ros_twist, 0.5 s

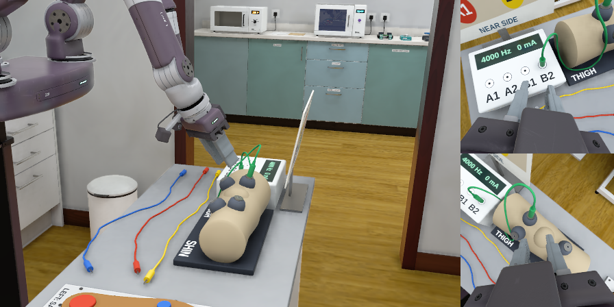R 561 -89 968, 42 30 -86, 74 -66 13, 31. L 497 151 905, 60 -20 -78, -49 -86 -15, 31. Base. Camera 781 -1132 1323, -19 93 -31, 98 20 2

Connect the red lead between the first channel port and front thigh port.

right_twist: {linear: {x: -0.101, y: -0.125, z: -0.020}, angular: {x: -0.62, y: 0.06, z: 0.33}}
right_gripper: {position: 0.031}
left_twist: {linear: {x: -0.075, y: 0.115, z: 0.004}, angular: {x: 0.49, y: 0.40, z: -0.27}}
left_gripper: {position: 0.031}
cmd_vel: {linear: {x: 0.000, y: 0.000}, angular: {z: 0.000}}
